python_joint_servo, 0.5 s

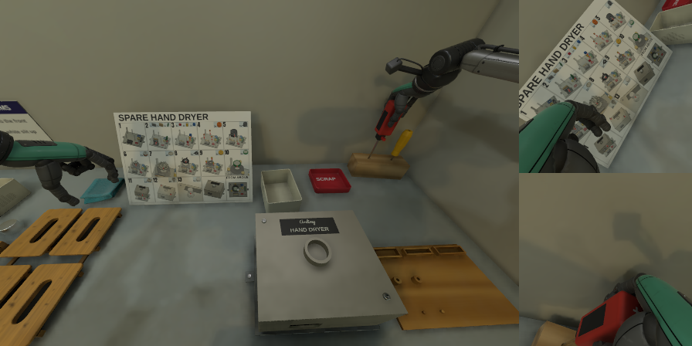R joints 122 51 -117 60 89 -55 29, 681 -449 232, 5 0 -100, 95 -31 5, 35, tips 10 24 123, 19 73 126, 5 76 126, -13 63 121, -27 67 109. L joints 96 100 -79 121 100 -61 -9, 425 358 198, 0 0 -100, -87 49 0, 64, tips 15 -8 125, 23 -86 126, 6 -87 126, -10 -41 66, -21 -39 60. Torso joints 240. Base. Camera 145 -3 479, 75 -3 -66, -3 -100 0
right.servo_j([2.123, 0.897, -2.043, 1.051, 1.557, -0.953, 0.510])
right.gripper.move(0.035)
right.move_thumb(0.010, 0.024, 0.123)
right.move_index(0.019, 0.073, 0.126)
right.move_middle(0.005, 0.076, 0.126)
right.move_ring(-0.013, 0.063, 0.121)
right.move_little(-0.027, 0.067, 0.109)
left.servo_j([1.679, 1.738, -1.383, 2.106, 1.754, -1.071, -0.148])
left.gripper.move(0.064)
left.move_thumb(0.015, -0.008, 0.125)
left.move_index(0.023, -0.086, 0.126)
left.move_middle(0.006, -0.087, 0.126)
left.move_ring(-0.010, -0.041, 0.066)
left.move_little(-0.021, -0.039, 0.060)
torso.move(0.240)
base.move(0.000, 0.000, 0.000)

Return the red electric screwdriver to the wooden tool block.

right.servo_j([2.117, 0.899, -2.043, 1.054, 1.553, -0.948, 0.512])
right.gripper.move(0.021)
right.move_thumb(0.020, 0.074, 0.096)
right.move_index(0.020, 0.039, 0.113)
right.move_middle(0.005, 0.054, 0.118)
right.move_ring(-0.012, 0.061, 0.120)
left.servo_j([1.679, 1.740, -1.383, 2.107, 1.755, -1.070, -0.150])
left.move_thumb(0.015, -0.007, 0.125)
left.move_index(0.023, -0.085, 0.126)
